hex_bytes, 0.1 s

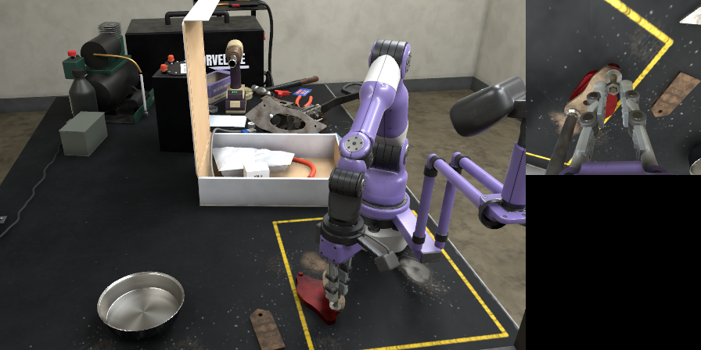R 125 577 653, 0 100 0, -74 0 -68, 13. Camera 658, 0 48 88, 100 0 0

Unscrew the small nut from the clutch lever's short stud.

8008008007FF7FF548DFF
